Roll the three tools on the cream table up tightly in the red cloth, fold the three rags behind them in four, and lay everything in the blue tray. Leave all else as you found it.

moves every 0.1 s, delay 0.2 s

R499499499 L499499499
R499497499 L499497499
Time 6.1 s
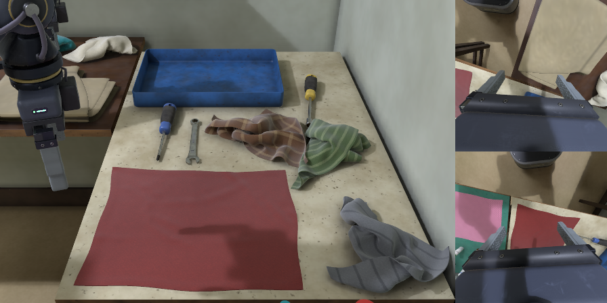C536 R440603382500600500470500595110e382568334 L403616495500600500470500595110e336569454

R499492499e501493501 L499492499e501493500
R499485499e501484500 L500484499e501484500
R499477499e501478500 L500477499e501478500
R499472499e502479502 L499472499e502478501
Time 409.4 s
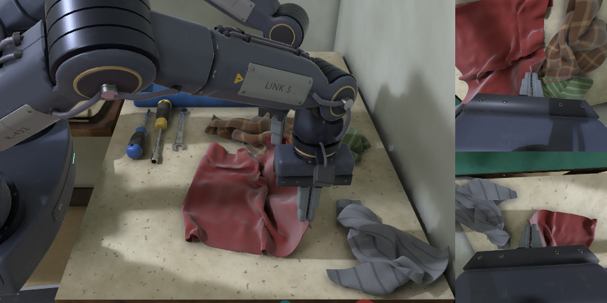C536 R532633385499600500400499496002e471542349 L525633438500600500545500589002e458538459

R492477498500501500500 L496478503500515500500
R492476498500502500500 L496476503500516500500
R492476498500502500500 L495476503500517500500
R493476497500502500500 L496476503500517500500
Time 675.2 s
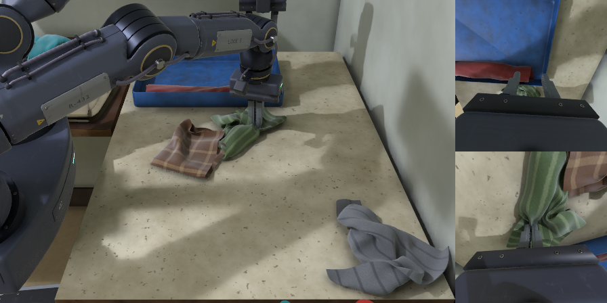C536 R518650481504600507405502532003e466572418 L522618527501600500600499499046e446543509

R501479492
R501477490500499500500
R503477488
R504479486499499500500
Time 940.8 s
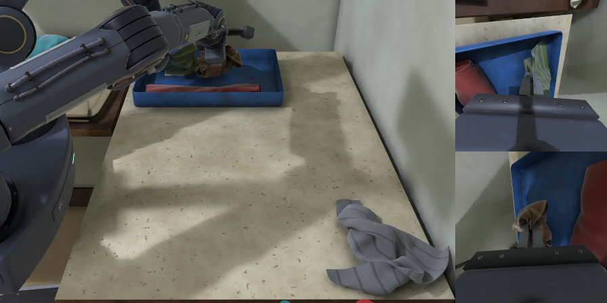C536 R496632537514567573506573432006e462575422 L459636543515587547517451585004e411518506

hold
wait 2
R499497499 L499497499501499500500
R499496499 L499494499502499500500
R499493499 L500491499503500500500
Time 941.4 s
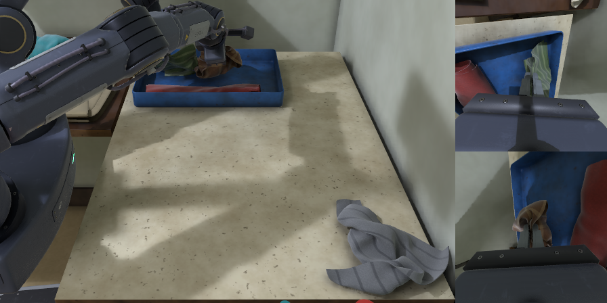C536 R496632537514567573506573431006e462574422 L459636543515587548517450585004e411518506

R499491498501500500500 L500488499503500500500
R499488499502500500500 L501484499504499500500
R500487499 L501482499505499500500
R499487499502500500500 L501483500506499500500
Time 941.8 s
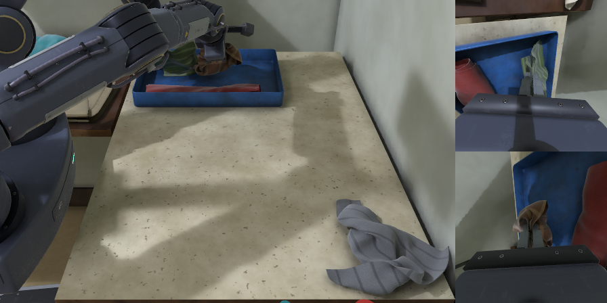C536 R496629537514567573506573432006e463573422 L459632543514585551516447583004e409516504

R499487499502500499500 L501483501507499499500
R500488500503500499500 L501484502508499499500
R500487501503500500500 L501484503509498499500
R500489501503500500500 L501485504510498499500
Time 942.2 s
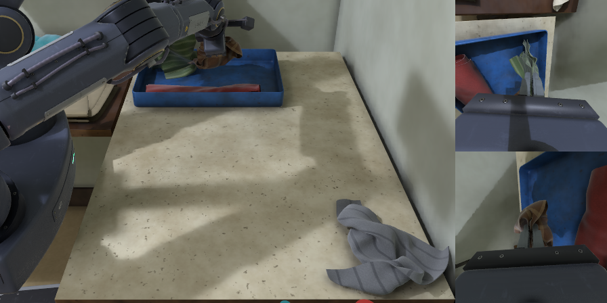C536 R497624537514564575507575435006e463570420 L460625544514579560514438577004e407514502

R500488501504500500500 L501486505512497498500
R500490501 L500488505511498498500
R500491501503499500500 L500489504509498499500
R499493500 L500491503507498499500
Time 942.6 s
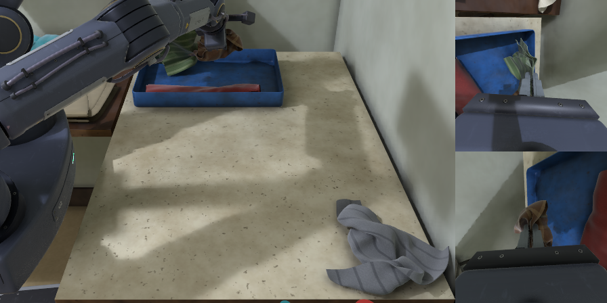C536 R497620538514561578506578437006e464569419 L461620546514570571511428569004e408514501

R499496499502500500500 L500494501505499499500
R499497499
hold
hold
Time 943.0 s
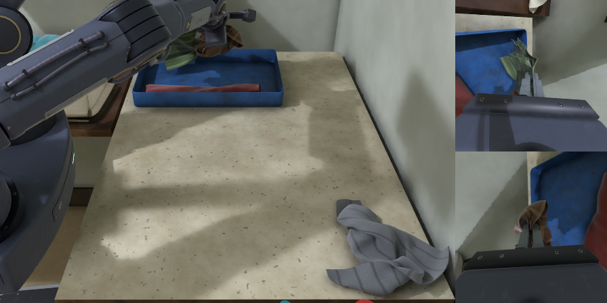C536 R497618539514560579507579439006e464569419 L461618547513564575509424564004e410515501

hold
hold
hold
hold
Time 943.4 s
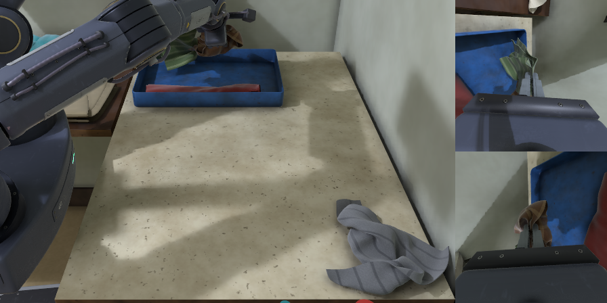C536 R497618539514560579507579439006e464569419 L461618547513564575509424564004e410515501

hold
R499497500 L499497501
R498495501502500499500 L499495502
R496492503503500499500 L499491505
R496489504504500499500 L499488507501500500500
R495486506505500499500 L498486510
R494485506506500499500 L499484512501500500500
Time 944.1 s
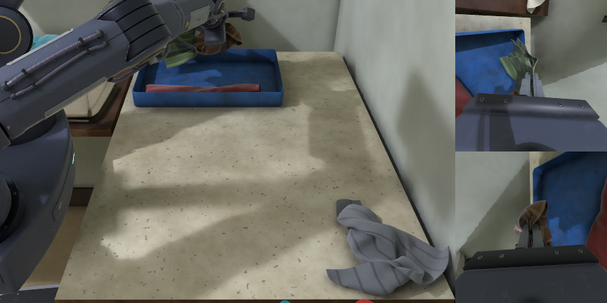C536 R496616540514558580507580441006e464568419 L461616549513564575509423564004e407514501

R493485507507500499500 L499484513501500500500
R493487507507500499500 L499486513502500500500
R493490507506501499500 L499489514
R494492507505501499500 L498492516501499499500
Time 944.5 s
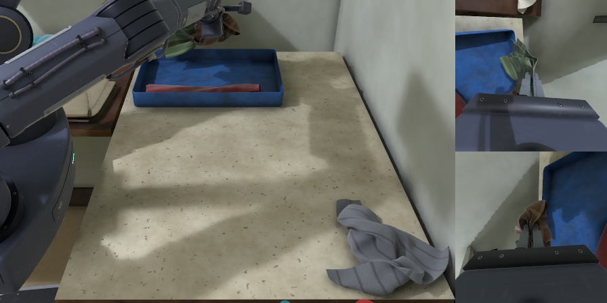C536 R494611543515551585509585448006e463567419 L461610554513564576509423563004e403512500

R494495507505501499500 L498495517
R494497507505501499500 L499497517501499499500
R493498507505501499500 L499497518501499500500
R493498507505501499500 L498497518501499500500
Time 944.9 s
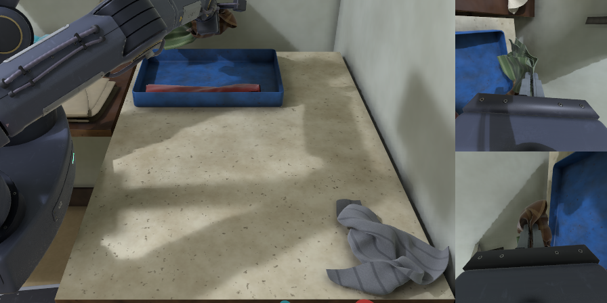C536 R492608547517544588509589455006e462567420 L461607562513562577508422562004e403513500

R493498507505501499500 L498497518501498499500
R494498507505501500500 L499498517
R495499506504501500500 L499499516
R495500505504501500500 L499501513
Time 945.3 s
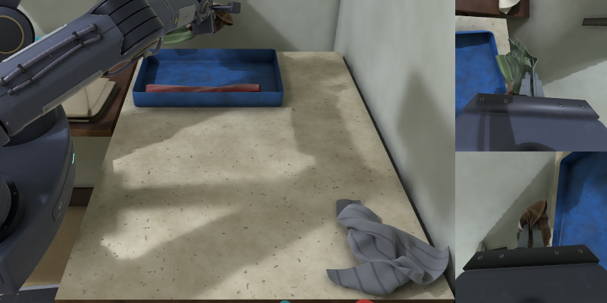C536 R490608550518538591510591460006e460568422 L460607569512562578506421562004e404514502

R495503503503501499500 L498504509501499500500
R497507502 L499508506
R498509500 L499511503
R499510499501500500500 L500512501
